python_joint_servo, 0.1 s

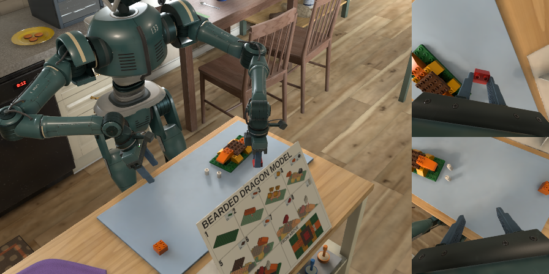R joints 69 62 -79 119 -105 61 6, 443 -182 122, 28 35 -89, 78 -63 0, 71. L joints 77 24 -85 65 -101 84 97, 573 152 69, 0 -1 -100, 83 -56 1, 30. Torso joints 441. Base. Camera 1428 -638 1088, -65 44 -62, 59 81 -4
right.servo_j([1.207, 1.088, -1.379, 2.085, -1.826, 1.071, 0.109])
right.gripper.move(0.071)
left.servo_j([1.336, 0.413, -1.479, 1.129, -1.756, 1.468, 1.696])
left.gripper.move(0.030)
torso.move(0.441)
base.move(0.000, 0.000, 0.000)

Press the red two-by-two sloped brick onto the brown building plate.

left.servo_j([1.340, 0.444, -1.486, 1.193, -1.750, 1.474, 1.564])
left.gripper.move(0.000)
